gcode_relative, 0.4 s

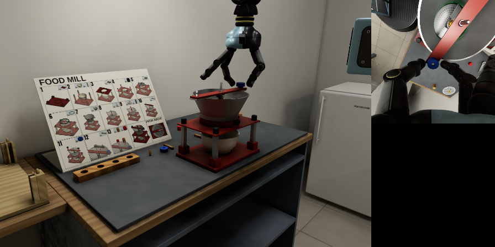R 483 -204 256, 1 -1 -100, 97 23 0, 36, tips 0 -31 176, 30 124 157, 0 29 178, -30 125 157. Base. Camera 175 722 393, 47 -83 -29, -87 -50 0

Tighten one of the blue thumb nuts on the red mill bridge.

G91 G1 X0.4 Y-0.5 Z0.0 A-0.2 B0.4 C25.7 S36.5
